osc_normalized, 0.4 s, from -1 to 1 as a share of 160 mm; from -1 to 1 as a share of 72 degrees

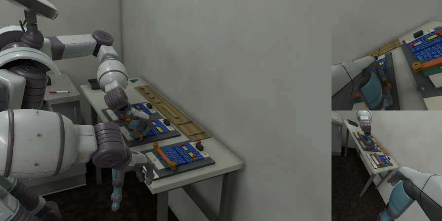R 296 -532 195, 0 0 -100, 83 56 1, 119, tips 21 -14 152, 30 130 154, 6 130 155. L 547 44 21, 0 1 -100, -96 -29 0, 6, tips 24 -39 133, 27 -76 134, 9 -54 80. Base. Camera 41 -1286 824, 39 82 -42, 91 -42 2

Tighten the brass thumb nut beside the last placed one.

[0.000, 0.000, 0.000, 0.000, 0.000, 0.000, -1.00, 0.000, 0.000, 0.000, 0.000, 0.000, 0.000, 0.000, 0.000, 0.000, 0.015, -0.003, -0.003, 0.002, 0.000, -0.435, 1.00, 0.000, 0.000, 0.000, 0.000, 0.000, 0.000, 0.000, -0.013, -0.002, 0.000, 0.000, 0.000]
